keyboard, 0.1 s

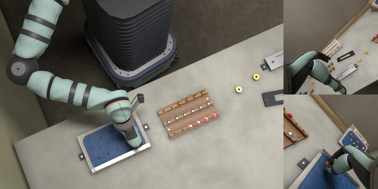R -25 1232 155, 0 100 0, 40 0 -92, 2, tips 13 29 105, 14 50 105, 6 38 53. L 424 970 523, 0 100 0, -54 0 84, 81, tips 13 10 103, 18 -89 104, 3 -90 105. Base. Camera 1265, 0 97 25, 100 0 0

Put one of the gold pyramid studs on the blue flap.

R> x1 thumb 0 -4 1 index 0 4 1
